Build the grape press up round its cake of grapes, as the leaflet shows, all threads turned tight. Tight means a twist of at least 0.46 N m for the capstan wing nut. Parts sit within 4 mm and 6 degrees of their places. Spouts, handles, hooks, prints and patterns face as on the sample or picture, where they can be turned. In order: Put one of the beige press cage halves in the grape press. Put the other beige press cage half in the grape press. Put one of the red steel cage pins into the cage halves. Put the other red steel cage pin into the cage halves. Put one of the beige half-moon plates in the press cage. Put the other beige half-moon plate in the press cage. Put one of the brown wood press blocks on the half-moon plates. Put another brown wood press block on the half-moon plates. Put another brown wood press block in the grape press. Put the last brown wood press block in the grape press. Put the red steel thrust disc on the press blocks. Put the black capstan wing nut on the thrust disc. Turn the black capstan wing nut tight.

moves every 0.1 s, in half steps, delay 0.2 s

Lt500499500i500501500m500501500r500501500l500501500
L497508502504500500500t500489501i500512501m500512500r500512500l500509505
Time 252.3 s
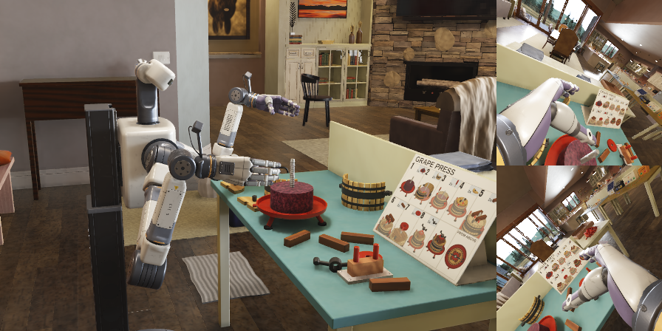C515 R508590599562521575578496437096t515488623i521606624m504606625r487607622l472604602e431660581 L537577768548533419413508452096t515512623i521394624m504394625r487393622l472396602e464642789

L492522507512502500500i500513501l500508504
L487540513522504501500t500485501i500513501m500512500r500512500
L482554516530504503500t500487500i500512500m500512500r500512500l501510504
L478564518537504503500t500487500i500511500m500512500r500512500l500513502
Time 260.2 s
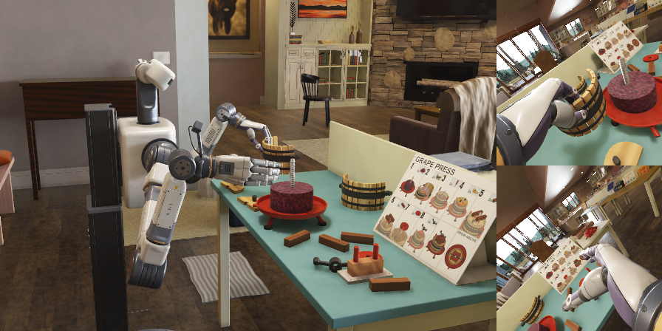C515 R508590599562521575577496437096t515488623i521606624m504606625r487607622l472604602e431660581 L516613769532591473408537516004t517463624i522441625m505447624r488448621l472440608e440647808

L481472437500538504500
L481502434499540505500
L481536434500538504500
L481560434499538503500
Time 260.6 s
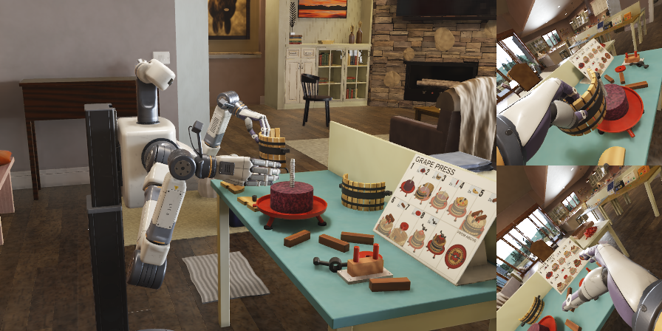C515 R508590599562521575577496437096t515488623i521606624m504606625r487607622l472604602e431660581 L511606756520592467415533540004t517463624i522441625m505447624r488448621l472440608e449642805

L483578438499536503500
L489586443499532503500
L503582458499522503500
L517572474501512502500
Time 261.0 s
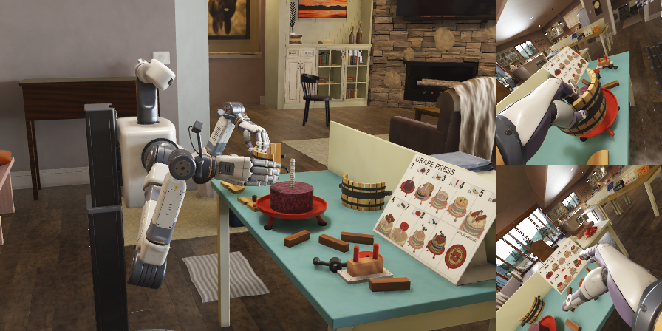C515 R508590599562521575577496437096t515488623i521606624m504606625r487607622l472604602e431660581 L508620743509593463427531560004t517463624i522441625m505447624r488448621l472440608e447651800

L521554485500504500500e489530478
L518538491
L511518496
L504506500
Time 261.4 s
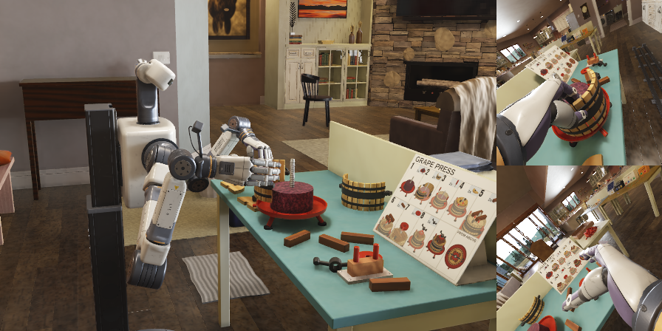C515 R508590599562521575577496437096t515488623i521606624m504606625r487607622l472604602e431660580 L511632739507593463430531564004t517463624i522441625m505447624r488448621l472440608e444657795

hold
hold
Lt498463480m500510495
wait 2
L513504494499500503500
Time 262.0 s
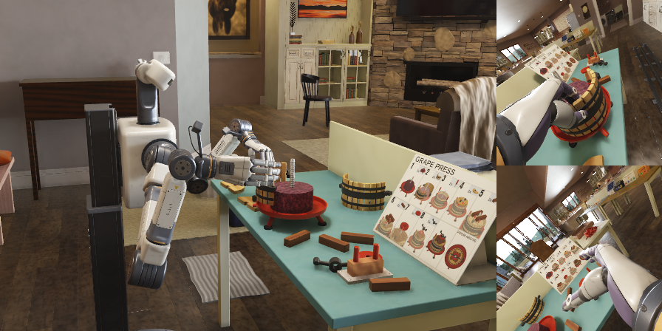C515 R508590599562521575577496437096t515488623i521606624m504606625r487607622l472604602e431660580 L512633739507593463430531564004t517463624i522441625m505447625r488448621l472440608e444658795

L529510490497502507500
L535520488497502507500
L532530490i497524488l501501500
L519530496499500503500
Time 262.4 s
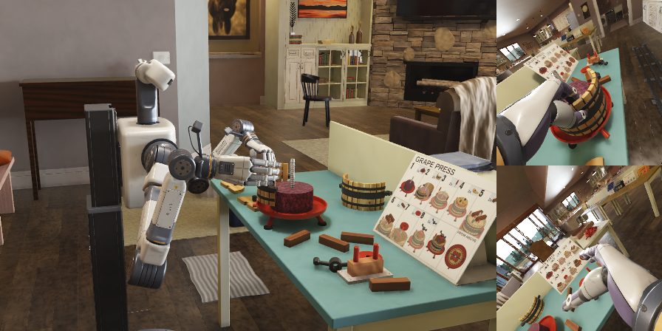C515 R508590599562521575577496437096t515488623i521606624m504606625r487607622l472604602e431660580 L515635738504592462429529564004t517463624i522441625m505447625r488447621l472440608e446657793

L506526499
L500516500
hold
hold
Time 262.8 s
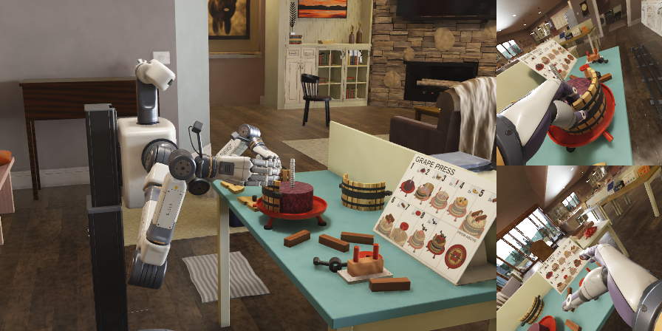C515 R508590599562521575577496437096t515488623i521606624m504606625r487607622l472604602e431660580 L518641737502592462429528564004t516463624i523442625m505447625r488447621l473440608e445659792

Lt497465482i497522490m500508496r500504498
L503500501t495473487i497518492m500506497r500503499
Lt494481492i498514494m500504498r500502499l500499500
L503500498t495488496i500510496m500502499r500501500
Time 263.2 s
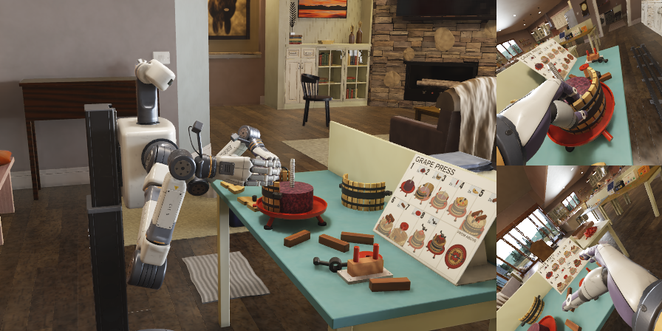C515 R508590599562521575577496437096t515488623i521606624m504606625r487607622l472604602e431660581 L518641737502592462429528564004t516463624i521442625m505447625r488447621l473440608e445659792

Lt497491498i501507498m500501500
L503500498t498493498i500504499m499500500r500501500l500499500
Lt499494498i500502499
L503502501t499495498i500502499l499499501
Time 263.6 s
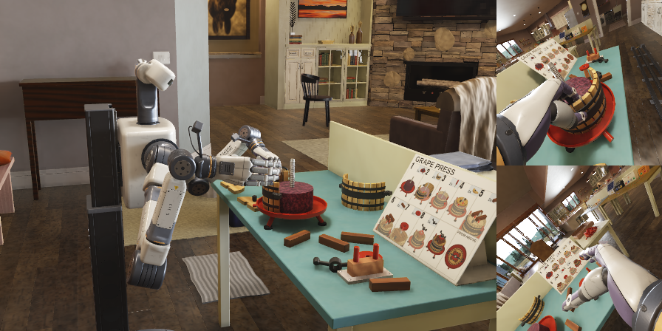C515 R508590599562521575577496437096t515488623i521606624m504606625r487607622l472604602e431660581 L519641737502592462429528564006t514465625i521442625m504446625r487446622l473439609e446659792

Lt499496499m501500500l499498501
Lt499497499i500502500l499499500
Ll500501500
Li500501500l500501500
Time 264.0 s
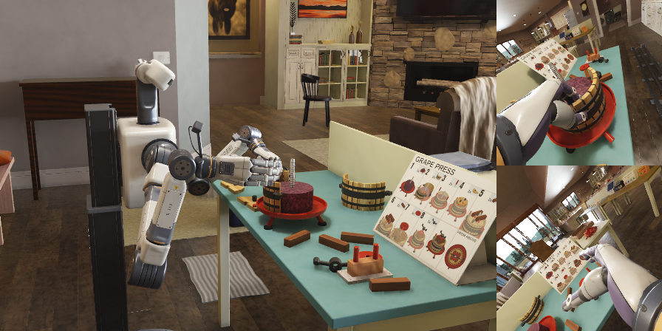C515 R508590599562521575577496437096t515488623i521606624m504606625r487607622l472604602e431660581 L519641737502592462429528564008t515465625i521441625m504445625r487446622l472437609e446659792

Lt500498499
hold
hold
L502500499t499494499i499504499m500502499r500502499l500501500
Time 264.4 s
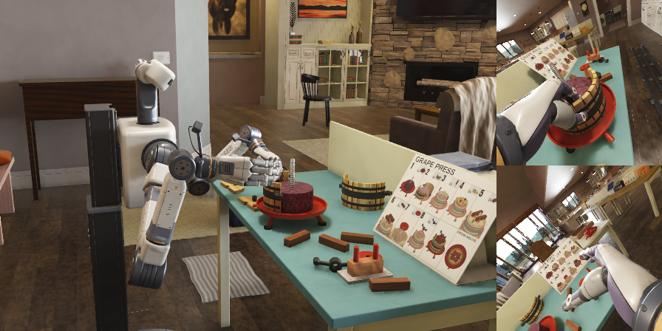C515 R508590599562521575577496437096t515488623i521606624m504606625r487607622l472604602e431660581 L519641737502592462429528564008t516466624i521440626m504445625r487446622l472438609e446659792

L505500497t500490497i499506498m500503498
L508500498t500487496i499507497m500504498r500503499
L508500498l500501500
L508500498
L506500499
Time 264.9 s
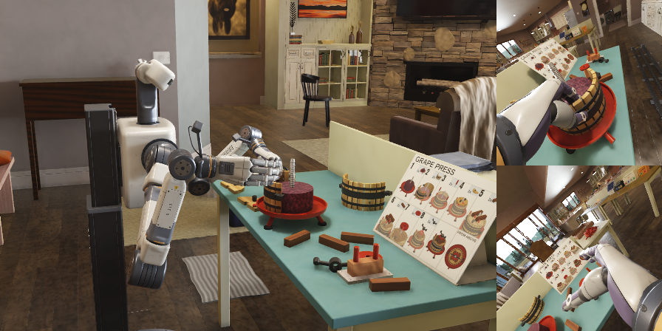C515 R508590599562521575577496437096t515488623i521606624m504606625r487607622l472604602e431660580 L520641736502592462429528564006t516465624i520441625m504446625r487447622l473439609e447658791

L503500498l500501500
Li500507498
hold
hold
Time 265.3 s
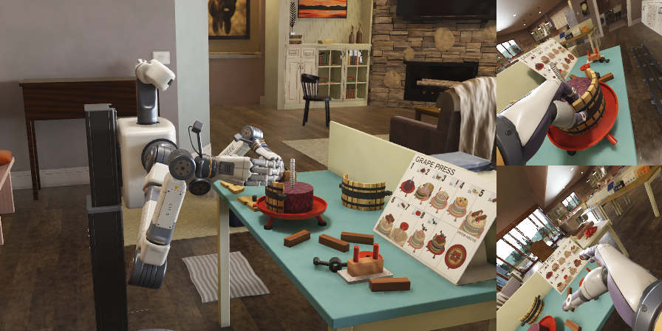C515 R508590599562521575577496437096t515488623i521606624m504606625r487607622l472604602e431660580 L521641736502592462429528564006t516465624i520441625m504446625r487447622l473440609e447658791

L502500499
L502500496
L505500497
L507500496
hold
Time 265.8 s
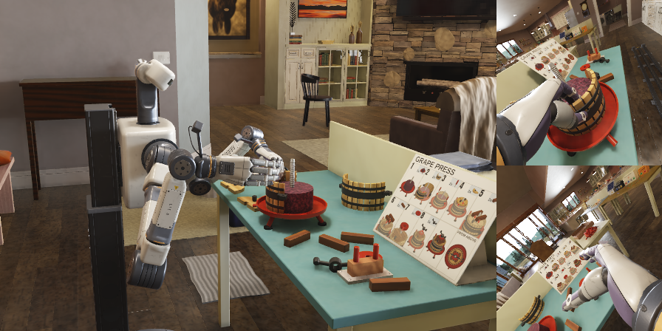C515 R508590599562521575577496437096t515488623i521606624m504606625r487607622l472604602e431660580 L522641736502592462429528564006t516465624i520441625m504446625r487448621l473440609e448658791

L503502498
Lt498488496m500502499l500501500
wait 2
L503502498500504500500
L506502499500506500500
L506502499500506500500
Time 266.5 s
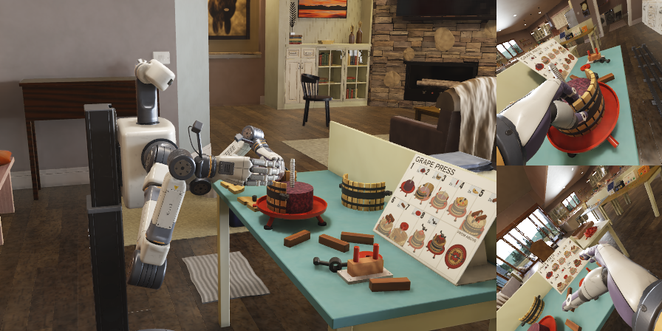C515 R508590599562521575577496437096t515488623i521606624m504606625r487607622l472604602e431660581 L522641735502592462429528564006t516465624i520441625m504447624r487449621l473441609e448658791

L503502498
hold
Lt497487496i500507498m500501500r500498501l500501500
hold
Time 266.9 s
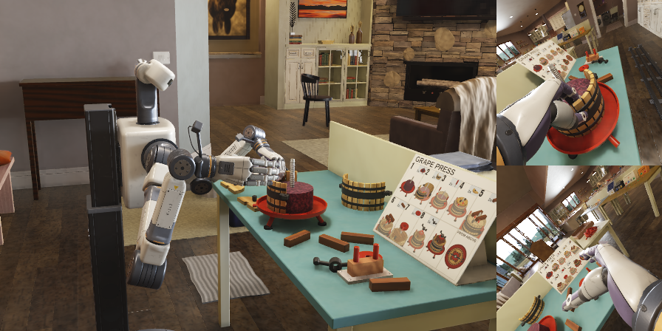C515 R508590599562521575577496437096t515488623i521606624m504606625r487607622l472604602e431660581 L522641735501592462431528567006t516465624i520441625m504447624r488450620l473441609e449657790

hold
L503502498498504501500
L503502498498506501500
hold
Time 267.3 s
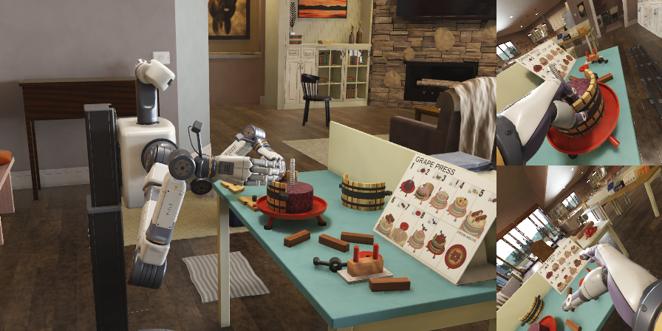C515 R508590599562521575577496437096t515488623i521606624m504606625r487607622l472604602e431660581 L522641735501592462431528567006t516465624i520441625m504447624r488450621l473442609e449657790

L502504496
L502504496500502500500
Lt496487496i500508497r500497502l500501500
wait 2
L500504496500502500500
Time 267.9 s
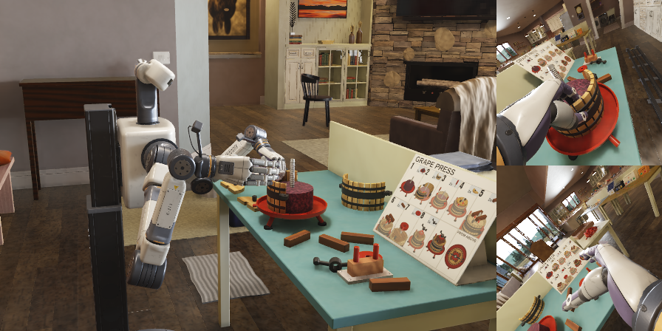C515 R508590599562521575577496437096t515488623i521606624m504606625r487607622l472604602e431660581 L523640735500592462433528568006t516466625i521442625m504447624r488451620l473443609e450657790

L499504494500504500500
hold
hold
hold
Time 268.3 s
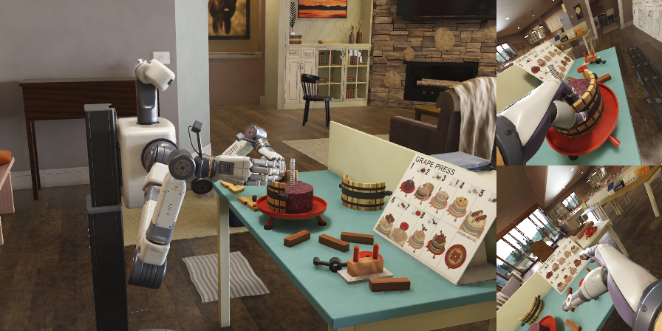C515 R508590599562521575577496437096t515488623i521606624m504606625r487607622l472604602e431660581 L522640735500592462433528569006t516466625i521442625m504447625r488451620l473443609e450657790

hold
Lr499496502l500501500
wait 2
Lt498493498i500504499r500498501
Lt501500500i500501500m500501500r501500500l500499500
Lt500502500i500498500m500498500r500498500l500497500
Lt499504500i500496500m500495500r500495500l500495500
Lt498509499i500489499m500483501r499478503l500487500
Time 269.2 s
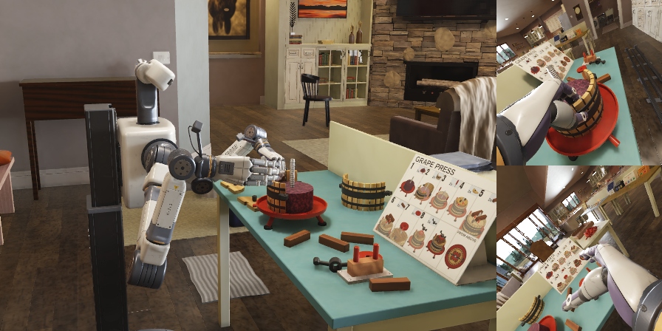C515 R508590599562521575577496437096t515488623i521606624m504606625r487607622l472604602e431660580 L522640735500592462434528569008t517467625i521441625m504448624r488451620l473444609e450657790

Lt498513499i500486500m500483501r499478502l499487500
Lt499508499i500492500m500487500r500481501l500488500
Lt500503500m500495500r500490499
Lr500497500
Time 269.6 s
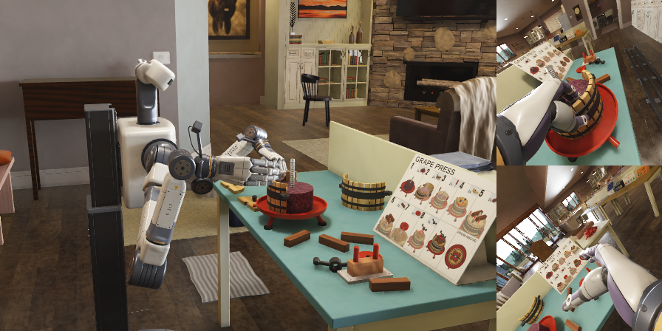C515 R508590599562521575577496437096t515488623i521606624m504606625r487607622l472604602e431660580 L522641734499592462434528569032t515477624i521429625m504432625r488432622l472430609e450657790

Lr500501500
Lt500499500
hold
hold
Lt500495500i500504500m500504500r500504500l500505500
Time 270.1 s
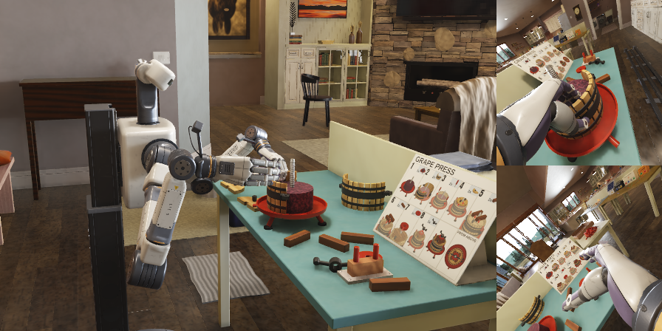C515 R508590599562521575577496437096t515488623i521606624m504606625r487607622l472604602e431660580 L522641734499592462434528569034t515478624i521429625m504429625r488428621l473426609e450657790

hold
Li500504500m500504500r500504500
Lt500496500i500504500m500504500r500504500l500505500
Lt500496500i500504500m500504500r500504500l500505500
Li500504500m500504500r500504500l500505500
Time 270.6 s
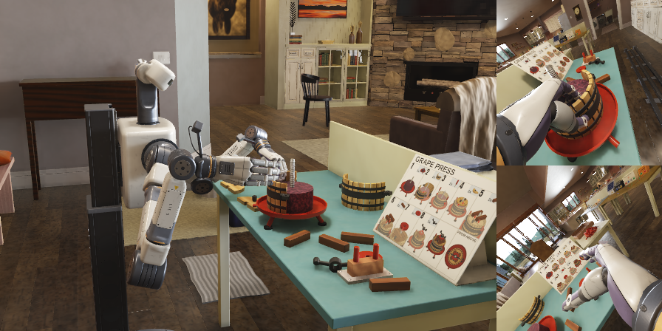C515 R508590599562521575577496437096t515488623i521606624m504606625r487607622l472604602e431660580 L522641734499592462434528569024t516473624i521434625m504434625r488433621l473432609e450657790

Lt499496500i500504500m500505500r500504500l500505500
Lt499496500i500504500m500504500r500504500l500505500
Lt500496500i500504500m500505500r500504500l500506500
Lt500501500i500504500m500505500r500504500l500506500
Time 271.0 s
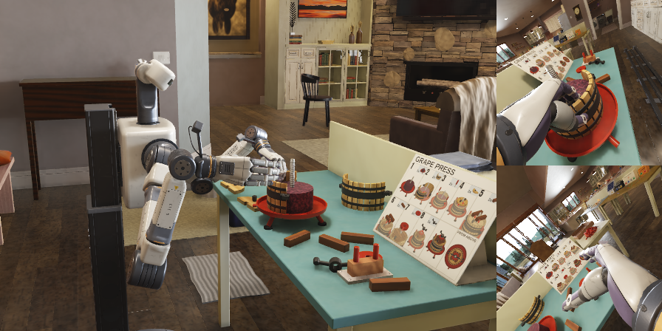C515 R508590599562521575577496437096t515488623i521606624m504606625r487607622l472604602e431660580 L522641734499592462434528569015t515469624i521439625m504439625r488438621l472438609e450657790

Lt500502500i500499500m500505500r500504500l500506500
Lm500505500r500504500l500505500
Lm500506500r500504500
Lm500506500r500504500
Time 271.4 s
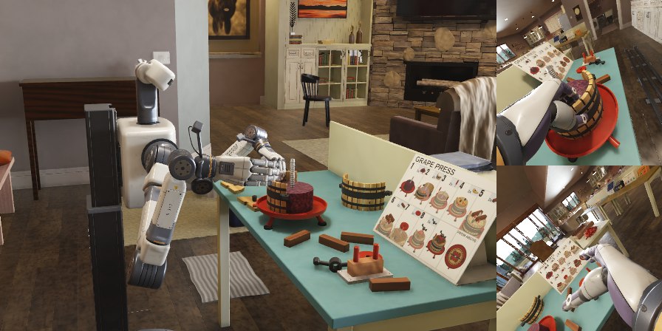C515 R508590599562521575577496437096t515488623i521606624m504606625r487607622l472604602e431660581 L522641734500592462434529569014t515470625i521439625m504442626r488443621l472446610e450657790

Lt500497500i500501500m500502499l500498500
Lt501492498i500504499m500503498r500502500l500499500
Lt501487496i500506498m500504497r500502500
Lt501486496i500507498m500504498
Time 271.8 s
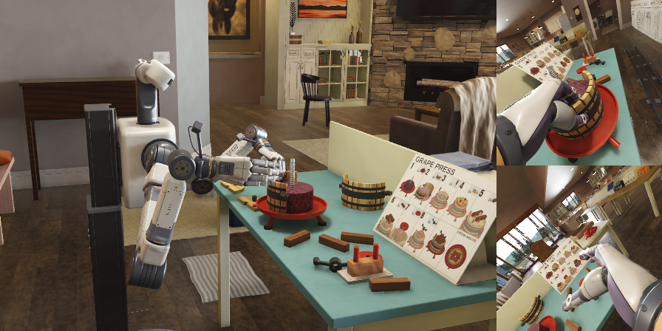C515 R508590599562521575577496437096t515488623i521606624m504606625r487607622l472604602e431660581 L522640734500592461434529569011t515468625i521439625m504445626r488446621l472446609e450657790

Li500507498r500503500
Li500507498
Li500508498m500503499l500501499
Lm500504499r500503499
hold
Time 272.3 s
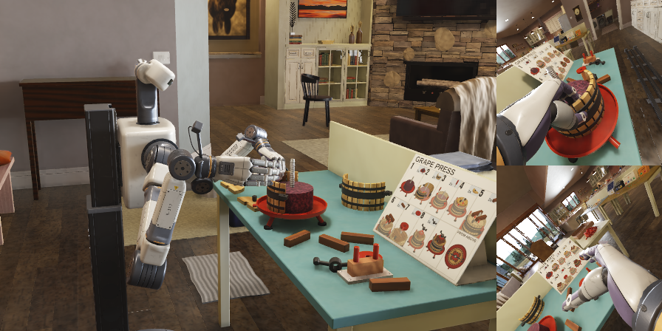C515 R508590599562521575577496437096t515488623i521606624m504606625r487607622l472604602e431660581 L522640734500592462434529569007t516465624i521440625m504447625r488447622l472446609e450657790

L501506502
L500506504
hold
L499506505498498501500
hold
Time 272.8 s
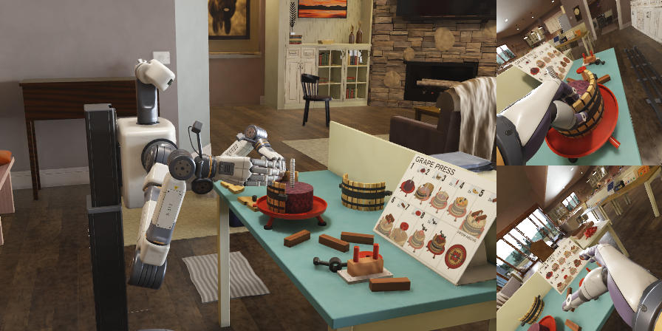C515 R508590599562521575577496437096t515488623i521606624m504606625r487607622l472604602e431660580 L522640735500592462434529570007t516466624i521441625m504447625r487447622l472446609e450657790

hold
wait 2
L500506500501498502500
L498506501501496502500
hold
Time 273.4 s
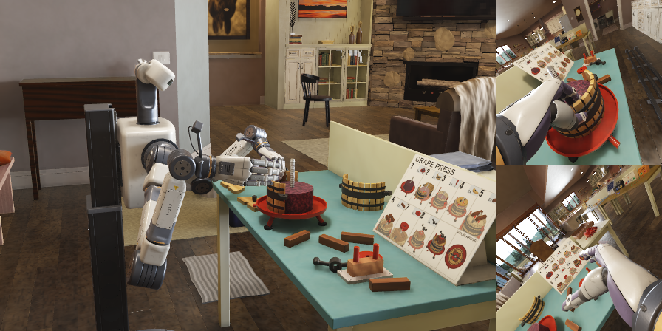C515 R508590599562521575577496437096t515488623i521606624m504606625r487607622l472604602e431660580 L522640735501592461434529569007t516466624i521441625m504447625r487447622l472446609e450657790

hold
hold
Lt499489496l501500500
hold
hold
